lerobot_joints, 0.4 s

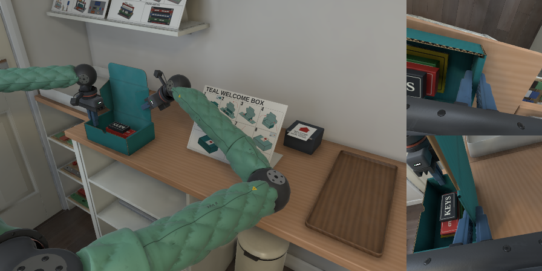R joints 81 24 -71 93 -76 54 -26, 817 174 144, 3 82 -57, 100 -3 0, 7. L joints 105 64 -101 111 96 -90 45, 716 377 60, 1 1 -100, 4 100 1, 9. Torso joints 519. Base. Camera -24 -576 661, 75 43 -51, 50 -87 1
{"right_j1.pos": 80.9, "right_j2.pos": 23.5, "right_j3.pos": -70.8, "right_j4.pos": 92.5, "right_j5.pos": -76.5, "right_j6.pos": 54.5, "right_j7.pos": -25.9, "right_grip.pos": 7, "left_j1.pos": 104.7, "left_j2.pos": 63.6, "left_j3.pos": -100.7, "left_j4.pos": 111.0, "left_j5.pos": 95.7, "left_j6.pos": -90.2, "left_j7.pos": 44.6, "left_grip.pos": 8, "t1.pos": 519.2, "forward.pos": 0.0, "left.pos": 0.0, "turn_left.pos": 0.0}

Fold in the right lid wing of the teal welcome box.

{"right_j1.pos": 81.1, "right_j2.pos": 24.8, "right_j3.pos": -71.2, "right_j4.pos": 95.0, "right_j5.pos": -78.0, "right_j6.pos": 53.4, "right_j7.pos": -23.3, "right_grip.pos": 37, "left_j1.pos": 104.6, "left_j2.pos": 63.4, "left_j3.pos": -100.8, "left_j4.pos": 111.1, "left_j5.pos": 95.7, "left_j6.pos": -90.2, "left_j7.pos": 44.2, "left_grip.pos": 0, "t1.pos": 519.0, "forward.pos": 0.1, "left.pos": 0.0, "turn_left.pos": 0.0}
